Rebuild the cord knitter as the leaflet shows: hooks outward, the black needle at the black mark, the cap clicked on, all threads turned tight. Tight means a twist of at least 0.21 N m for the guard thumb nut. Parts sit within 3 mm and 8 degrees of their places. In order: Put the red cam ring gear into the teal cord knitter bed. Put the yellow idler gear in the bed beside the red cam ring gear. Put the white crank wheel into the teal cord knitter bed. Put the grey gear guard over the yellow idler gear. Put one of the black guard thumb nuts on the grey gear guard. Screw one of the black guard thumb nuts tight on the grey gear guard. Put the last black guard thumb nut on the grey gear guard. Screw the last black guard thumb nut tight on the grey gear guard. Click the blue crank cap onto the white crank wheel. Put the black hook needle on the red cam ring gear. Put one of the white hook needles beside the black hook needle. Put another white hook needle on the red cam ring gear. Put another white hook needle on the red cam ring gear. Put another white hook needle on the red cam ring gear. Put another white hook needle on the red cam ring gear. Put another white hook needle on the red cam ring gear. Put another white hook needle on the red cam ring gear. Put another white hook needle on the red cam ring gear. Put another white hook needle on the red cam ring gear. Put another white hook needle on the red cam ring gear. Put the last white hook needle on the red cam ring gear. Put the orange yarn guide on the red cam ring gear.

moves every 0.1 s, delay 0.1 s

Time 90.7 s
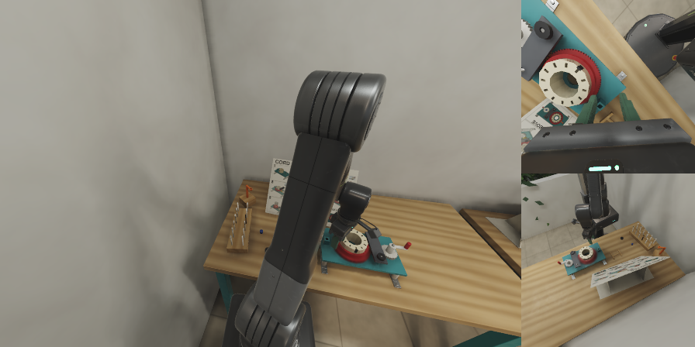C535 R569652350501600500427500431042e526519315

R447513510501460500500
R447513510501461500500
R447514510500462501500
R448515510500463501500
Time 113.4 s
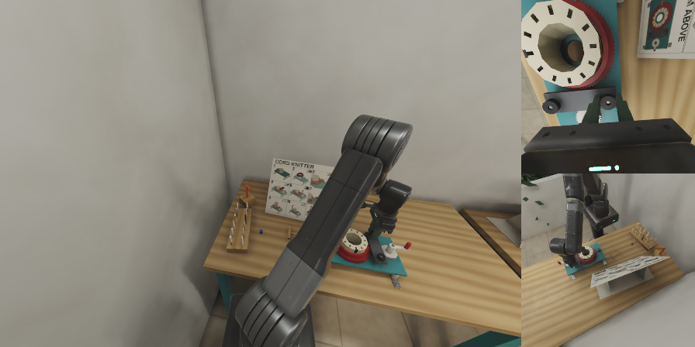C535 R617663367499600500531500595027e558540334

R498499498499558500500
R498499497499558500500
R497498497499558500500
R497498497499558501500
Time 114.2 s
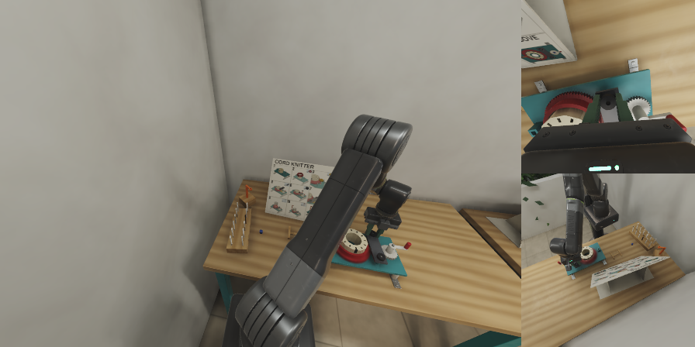C535 R617663367500600500595500467027e558540333

R496498497499558501500
R496498497500558501500
R496498497500558501500
R496498497500558501500
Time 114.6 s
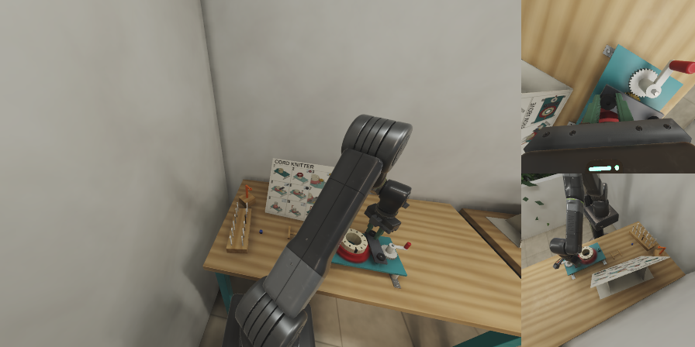C535 R617663367500600500529500404027e558540333

R496498498500558501500
R496498498500558501500
R496498498500558501500
R496498498500559501500
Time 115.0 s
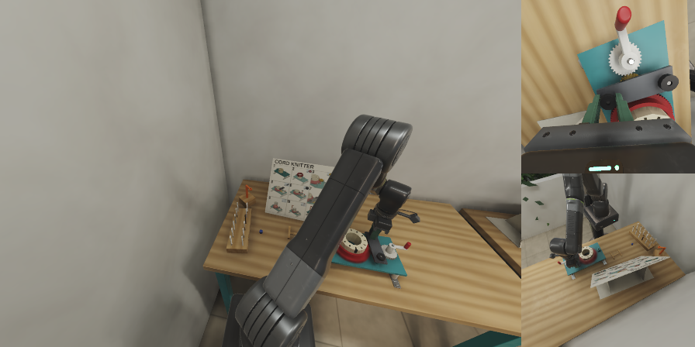C535 R617663367500600500447500415027e558540334

R496498498500559501500
R496498499500558501500
R496498499500558501500
R496498499500558501500
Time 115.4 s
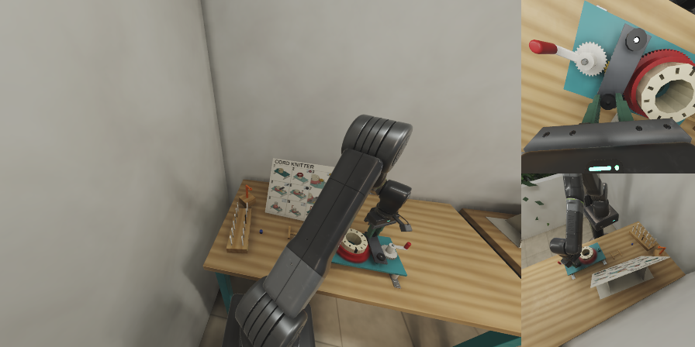C535 R617663367500600500401500483027e558540334

R497498499500554501500
R497498499500535501500
hold
hold
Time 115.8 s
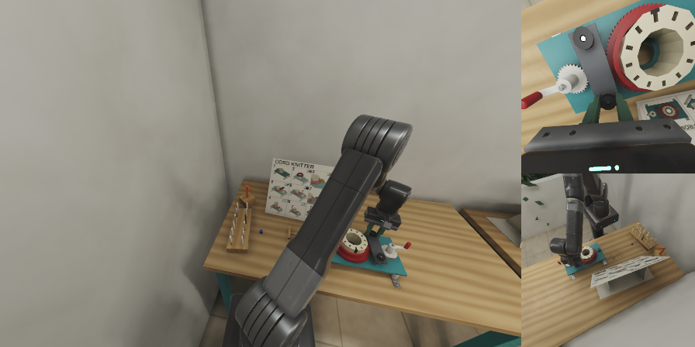C535 R617663367500600500410500544027e558540334

hold
R497498499500501501510
R497498499500501501508
hold
hold
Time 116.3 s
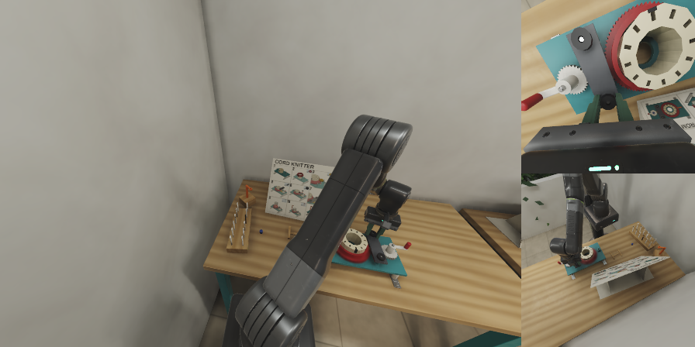C535 R617663367500600500410500545027e558540334

hold
R499498499500500500500
R500499499500487500500
R499499500500465500500
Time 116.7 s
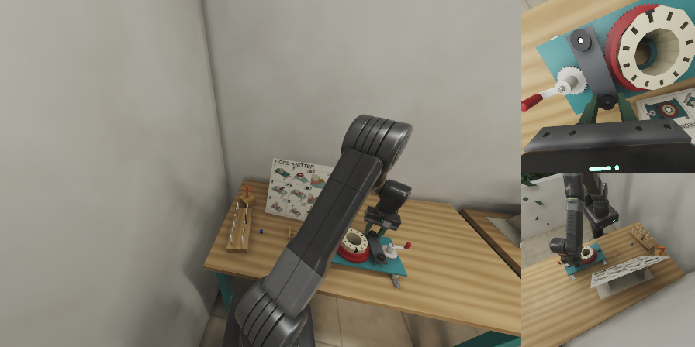C535 R617662367500600500410500543035e558540334

R499499500500449500500
R499499499501443500500
R499499499501442500500
R499499499500443500500
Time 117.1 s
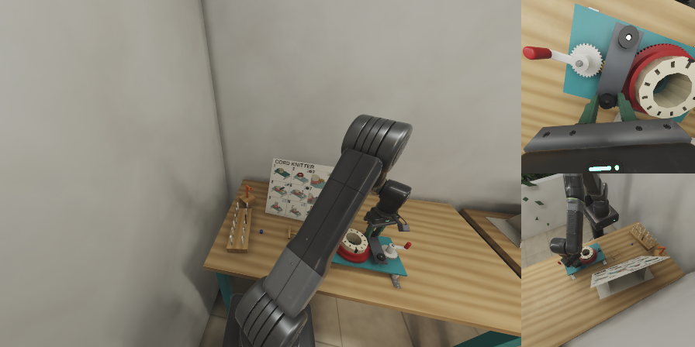C535 R617662367500600500404500471035e558540334

R499499499500443500500
R499499499500443500500
R499499499500442500500
R499499499500442500500
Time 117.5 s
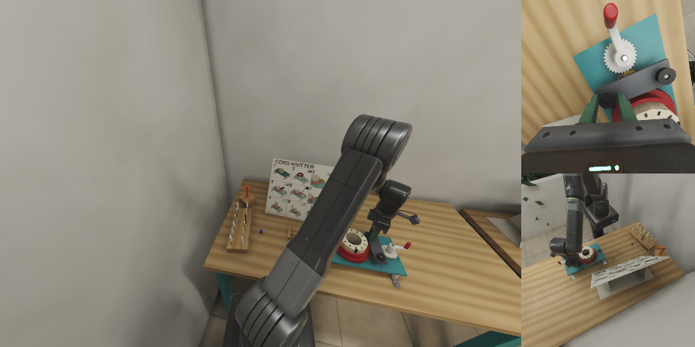C535 R617662367500600500458500409035e558540334

R499499499500443501500
R499499499500443501500
R499499500501443500500
R499499500501443500500
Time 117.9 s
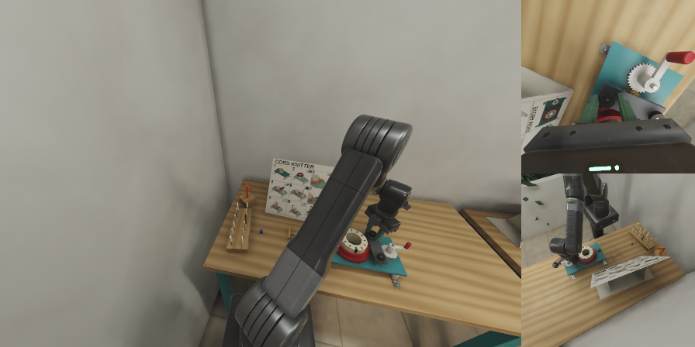C535 R617662367499600499540500408035e558540334

R499499499500442500500
R499499499500442500500
R499499499500443500500
R499499499501443500500
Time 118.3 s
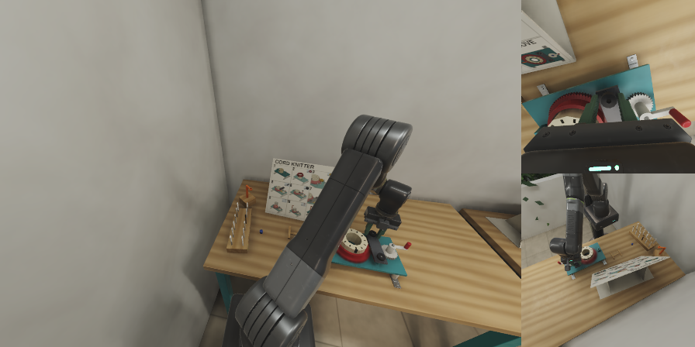C535 R617662367499600500592500460035e558540334

R499499499501443500500
R499499499500443500500
R499499500500442500500
R499499500501442500500
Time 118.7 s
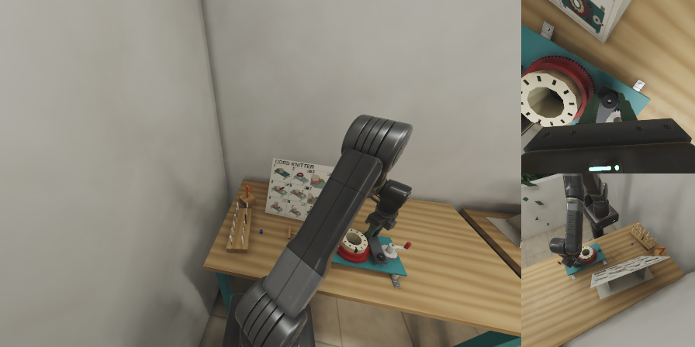C535 R617662367499600499586501551035e558540334

R499499499501443500500
R499499499500443500500
R499499499500443500500
R499499499501442500500
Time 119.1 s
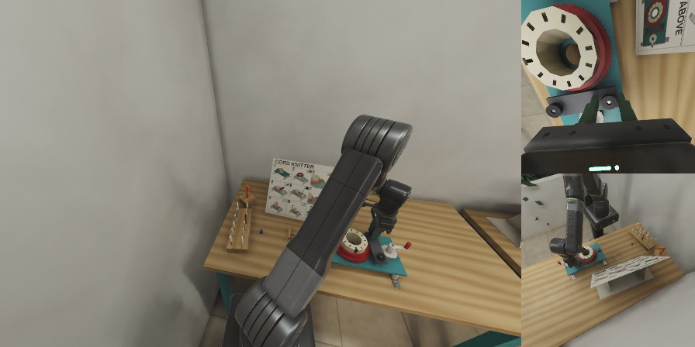C535 R617662367499600499519501598035e558540334

R499499499501455500465
R499499499500478500500
R499499499500494500500
hold
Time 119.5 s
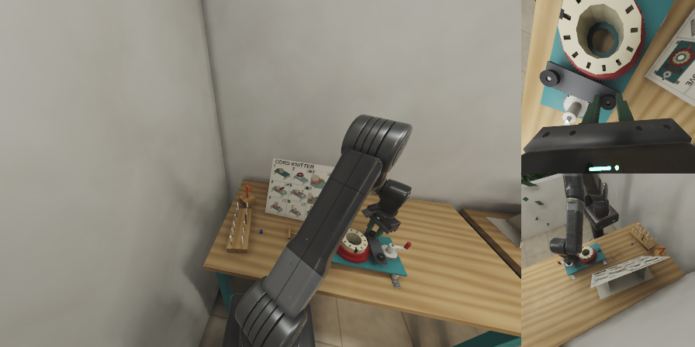C535 R617662367499600499468500595027e558540334

R499499499
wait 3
R499499499500524499500
R499499499500547499500
R499499499500557500500
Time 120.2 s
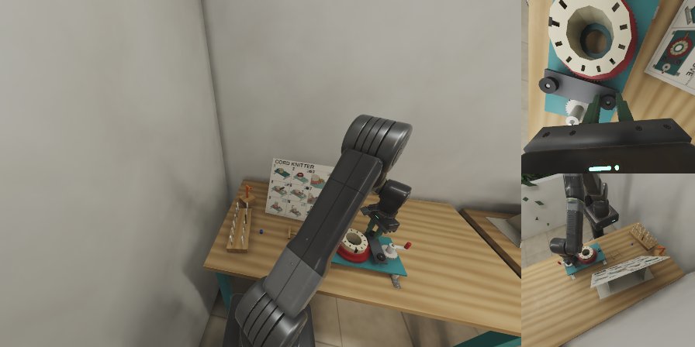C535 R617662367500600500490500600027e558540334

R499499498500557500500
R499499498500557500500
R499499497499558500500
R499499497499558500500
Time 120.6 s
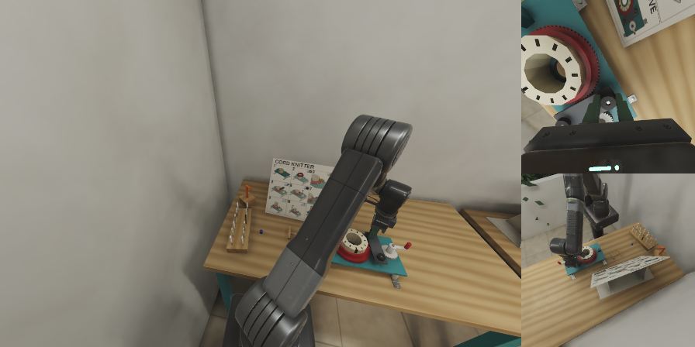C535 R617662367499600500567500574027e558540334

R498499496499558500500
R498499496499558500500
R497499496499558500500
R497499496499557500500
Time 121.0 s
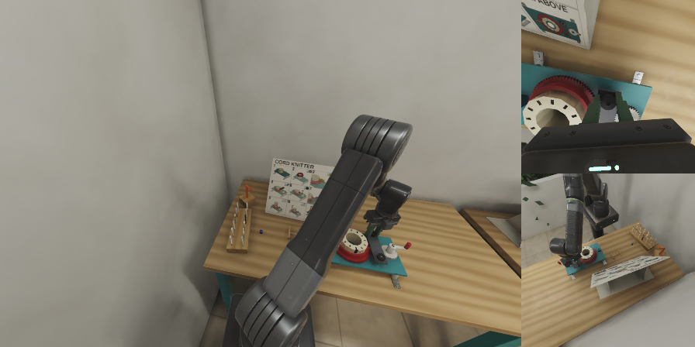C535 R617662367500600501600500498027e558540333

R497499496499557500500
R496499496499558501500
R496499496499558501500
R495499496499558501500
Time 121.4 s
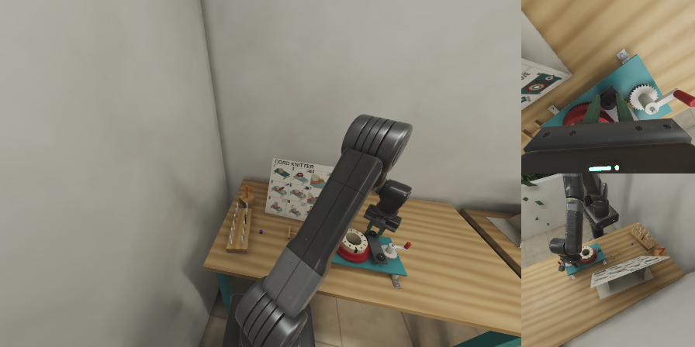C535 R618663367501600501565500424027e558540333

R495499496499558501500
R495499497499557501500
R495499497500557501500
R495498498500558501500
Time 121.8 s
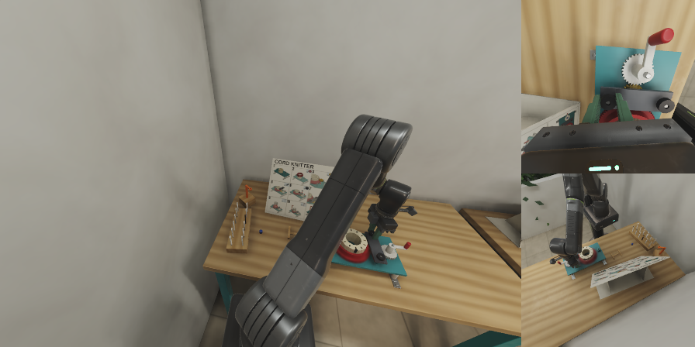C535 R618663367501600500486500401027e558540334

R495498498500558501500
R495498499500557501500
R495498499500557501500
R495498499500558501500
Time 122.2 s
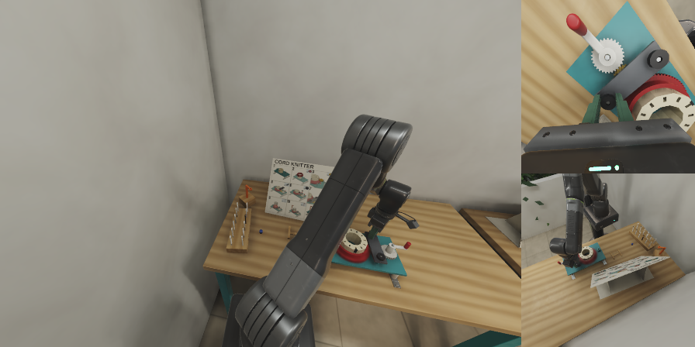C535 R618663367501600499417500445027e558540334

R496498500500558501500
R496498500500557501500
R496498500501553500500
R497498500501534500500
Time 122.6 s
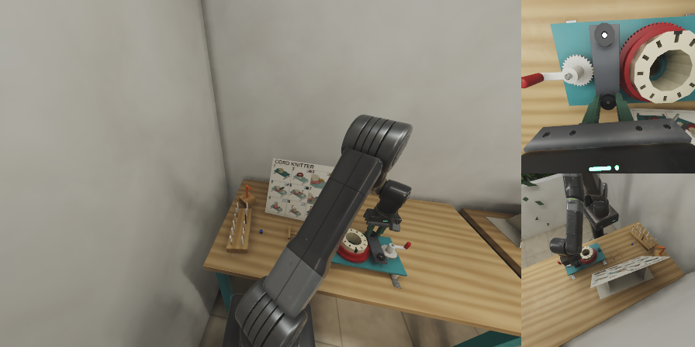C535 R617663367500600499401500515027e558540334

R497498500500513501500
hold
hold
R498498500500500500510
R498498500500500500508
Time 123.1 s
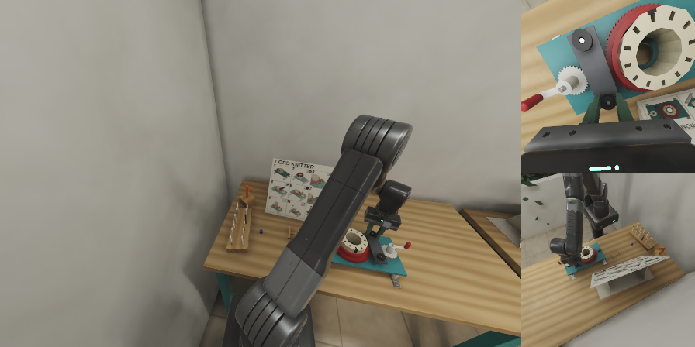C535 R617663367500600499410500544027e558540334

hold
hold
R499499500501496500500
R499499499501476500500
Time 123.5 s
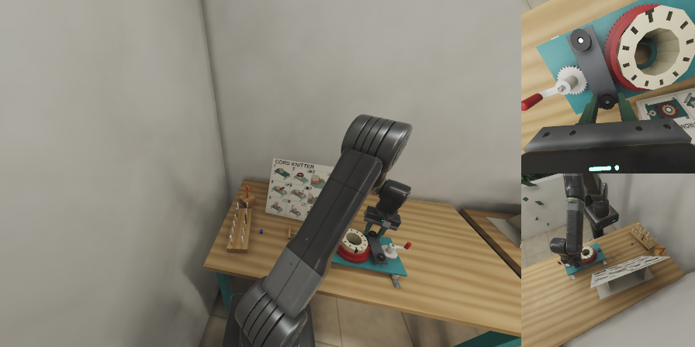C535 R617662367500600499410500544035e558540334

R499499499500454500500
R499499499500443500500
R499499499500441500500
R499499499500440500500
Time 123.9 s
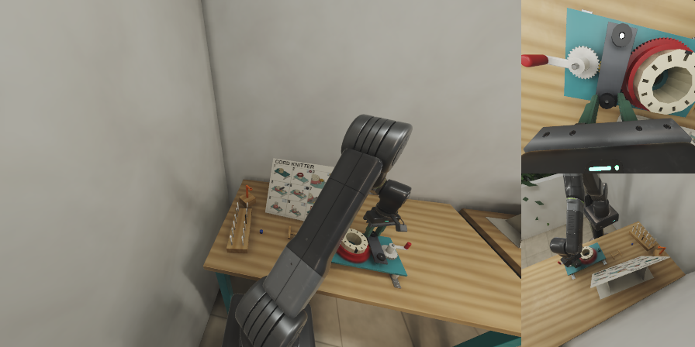C535 R617662367500600500402500480035e558540334

R499499499500440500500
R499499499500441501500
R499499499500441501500
R499499500501441500500
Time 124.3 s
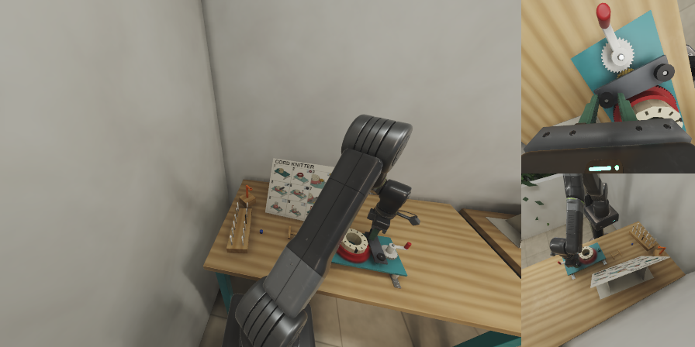C535 R617662367499600499453499412035e558540334

R499499500501441500500
R499499499500441500500
R499499499500441500500
R499499499500441500500
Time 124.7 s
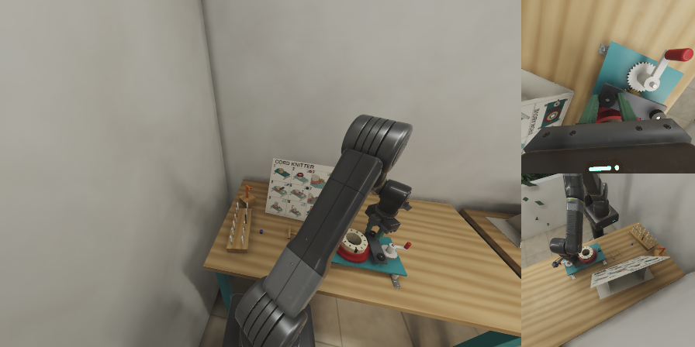C535 R617662367500600500537500407035e558540334

R499499499500441500500
R499499499500440500500
R499499499501440500500
R499499499501441500500
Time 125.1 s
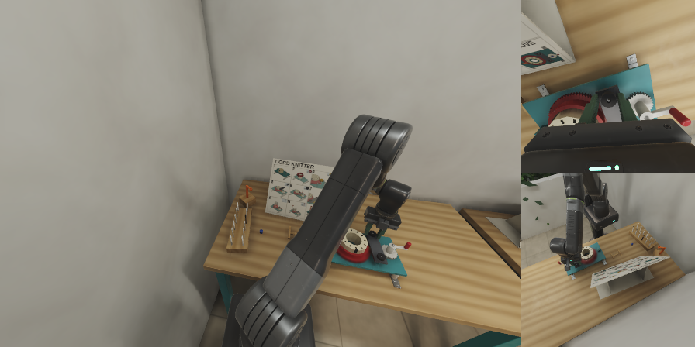C535 R617662367500600499595500469035e558540334

R499499499500445500465
R499499500500465500500
R499499500500487500500
hold
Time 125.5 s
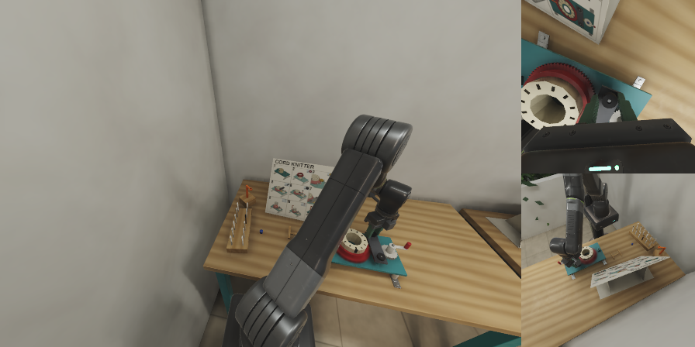C535 R617662367499600500595501532035e558540334

hold
hold
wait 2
R497499498500524500500
R497499498500548500500
